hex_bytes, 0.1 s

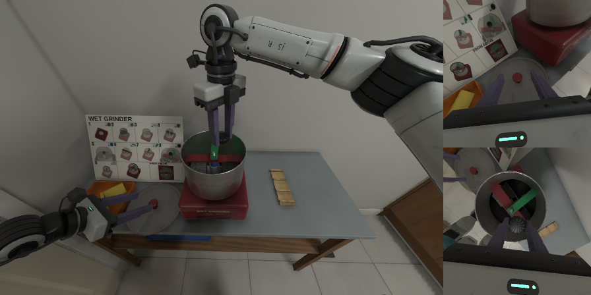R 2 273 353, 2 100 -1, 72 -1 69, 43. L -282 488 262, 42 65 63, 83 1 -57, 70. Base. Camera 580, 0 66 75, 100 0 0

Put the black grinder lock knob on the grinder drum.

82C7CC896800800800C487C27F47F97F6827811741800800800
